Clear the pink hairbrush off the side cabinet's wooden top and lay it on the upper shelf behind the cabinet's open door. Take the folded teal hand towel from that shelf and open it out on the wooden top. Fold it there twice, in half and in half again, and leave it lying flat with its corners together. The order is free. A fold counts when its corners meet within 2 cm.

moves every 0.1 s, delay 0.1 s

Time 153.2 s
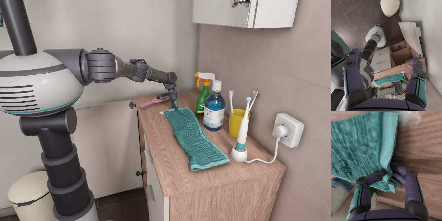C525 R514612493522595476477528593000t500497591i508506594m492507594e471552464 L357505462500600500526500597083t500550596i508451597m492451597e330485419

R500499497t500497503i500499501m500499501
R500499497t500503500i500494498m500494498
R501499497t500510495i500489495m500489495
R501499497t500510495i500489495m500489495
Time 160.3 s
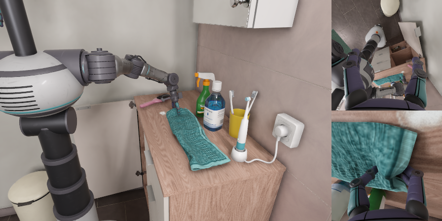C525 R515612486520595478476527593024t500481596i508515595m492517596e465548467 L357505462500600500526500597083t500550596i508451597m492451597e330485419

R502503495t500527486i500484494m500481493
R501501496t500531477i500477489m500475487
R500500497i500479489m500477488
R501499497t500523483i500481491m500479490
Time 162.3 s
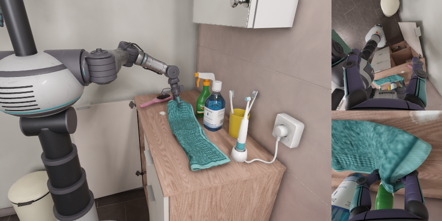C525 R516601481521597488479517596003t500495593i508508595m492510597e460535469 L357505462500600500526500597083t500550596i508451597m492451597e330485419

hold
R500496497501500500500
R500492494502500500500
R501486490504499501500
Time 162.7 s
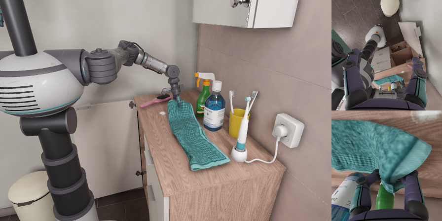C525 R516600481521597489479516596003t500495593i508508595m492510597e460535469 L357505462500600500526500597083t500550596i508451597m492451597e330485419

R503481485506499501500
R503477479507499501500
R504474474508498501500
R504475470510498502500
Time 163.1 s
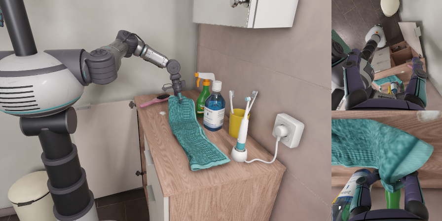C525 R517591474519598498477507597003t500495593i508509595m492510597e460525468 L357505462500600500526500597083t500550596i508451597m492451597e330485419

R505477467510498502500t500511495
R507480465510498502500
R507483464511498503500
R508488463512498504500i500488495m500486494
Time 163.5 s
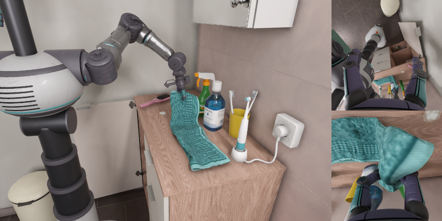C525 R520582460516598513475491596002t500496593i508509596m492511597e466510463 L357505462500600500526500597083t500550596i508451597m492451597e330485419

R509493462512497504500
R510498461511497504500
R510501461511498504500t500511494
R510505462511498504500
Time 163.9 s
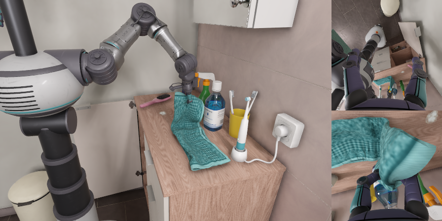C525 R523580444509595530473473592002t500496593i508509596m492511597e480503452 L357505462500600500526500597083t500550596i508451597m492451597e330485419

R510509463511498504500
R509513465511498504500
R508515467510498503500m500485493e532518467
R508517469509498502500
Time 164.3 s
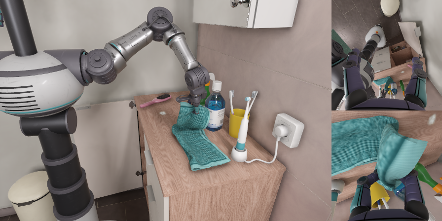C525 R527584429503589545472457586002t500496593i508509596m492511597e495506439 L357505462500600500526500597083t500550596i508451597m492451597e330485419

R507519472508499502500
R507520474507499503500
R507520476505499503500
R506520478504499502500
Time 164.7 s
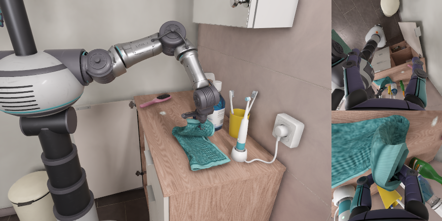C525 R530592417498583555472447580002t500496593i508509596m492511597e506516427 L357505462500600500526500597083t500550596i508451597m492451597e330485419

R505519481504500501500
R504517483503500501500
R503514486502500501500
R503510491501500501500
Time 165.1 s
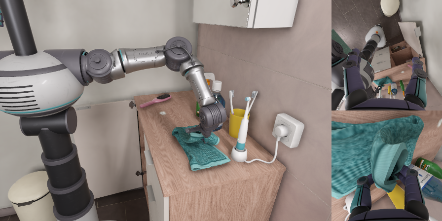C525 R532600409496580559473442577002t500497593i508509596m492511597e510527419 L357505462500600500526500597083t500550596i508451597m492451597e330485419

R502506495
R500503497
hold
hold
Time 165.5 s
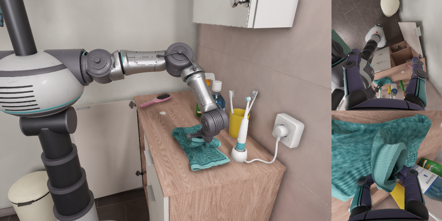C525 R533603407496580560473441577002t500497593i508509596m492511597e511531416 L357505462500600500526500597083t500550596i508451597m492451597e330485419

R500499500501500500500
hold
hold
hold
R501502498501499501500
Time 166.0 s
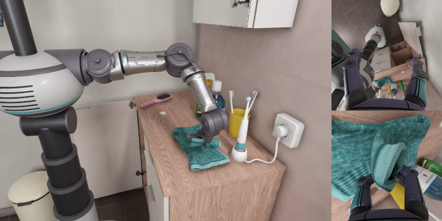C525 R533602407496580560473441576002t500497593i508509596m492511597e511532416 L357505462500600500526500597083t500550596i508451597m492451597e330485419

R501504495503499501500
R502507491506499502500
R503509489507499502500
R503509489507500502500
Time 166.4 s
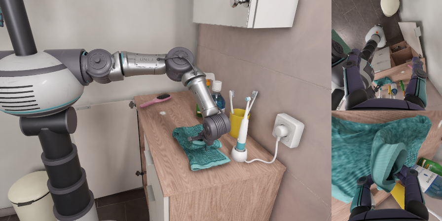C525 R533604405494577564473437573002t500497593i508509596m492511597e511536413 L357505462500600500526500597083t500550596i508451597m492451597e330485419

R502507490506500502500
R501504494504499501500
hold
R500500500501500500500
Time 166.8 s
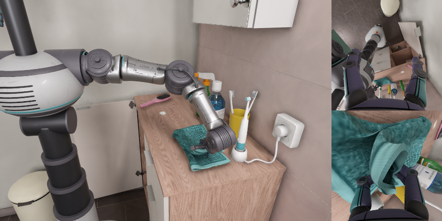C525 R534607402491571570475431567002t500497593i508509596m492511597e510543407 L357505462500600500526500597083t500550596i508451597m492451597e330485419

hold
R500500499
hold
hold
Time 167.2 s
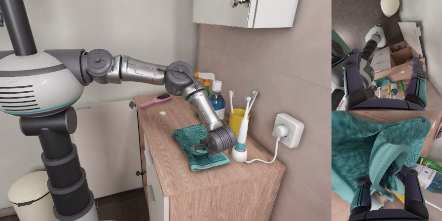C525 R534607402491570571475430567002t500497593i508509596m492511597e510544406 L357505462500600500526500597083t500550596i508451597m492451597e330485419

R500500500
hold
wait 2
R500500498
R501500495
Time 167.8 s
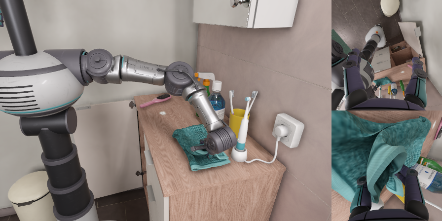C525 R534607402491570570475430567002t500497593i508509596m492511597e510544406 L357505462500600500526500597083t500550596i508451597m492451597e330485419

R501499494
R501499495t500510495
Rt500503498i500494497m500492496
R500499499t500489503i500506500m500504499
